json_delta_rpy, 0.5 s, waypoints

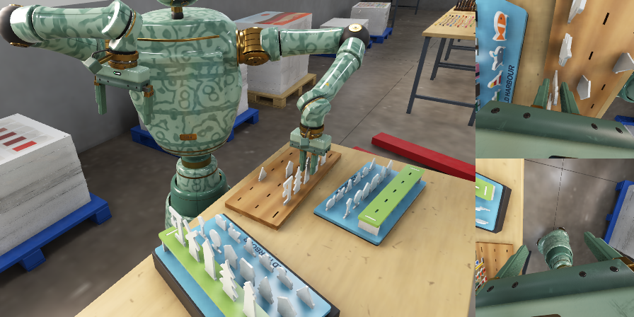R 438 -105 312, 2 -16 -99, -28 -95 15, 110. L 344 385 67, 0 0 -100, -62 -78 0, 22. Base. Camera 1195 155 627, -86 1 -52, 3 100 -3

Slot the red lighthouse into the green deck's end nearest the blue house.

{"right": {"position": {"x": -0.3, "y": -0.1, "z": 0.2}}, "left": {"position": {"x": 0.2, "y": -0.5, "z": -2.1}, "rotation": {"roll": -0.1, "pitch": -0.3, "yaw": 0.0}, "grip": 0.00}}
